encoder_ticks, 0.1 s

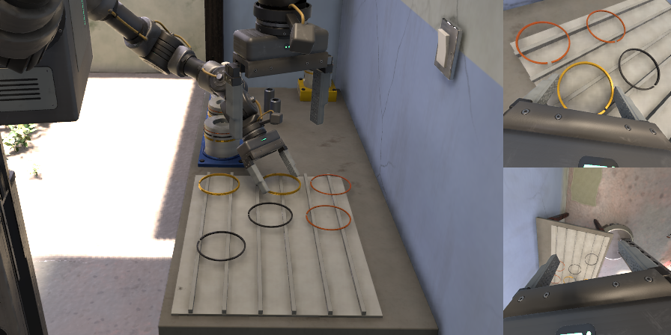R joints 149 52 -136 120 -78 30 -138, 417 -403 409, 0 0 -100, -97 -26 0, 110. L joints 39 33 -66 92 -33 -22 -126, 550 94 26, 40 -58 -71, -82 -57 0, 100. Torso joints 829. Base. Camera 257 -1056 700, 17 86 -47, 98 -18 2
3743,2639,498,3418,1164,2391,482,110,2494,2426,1300,3090,1670,1796,615,100,829,0,0,2048

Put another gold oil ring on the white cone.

3744,2639,498,3419,1164,2391,483,110,2520,2459,1317,3157,1619,1779,675,99,830,0,0,2048
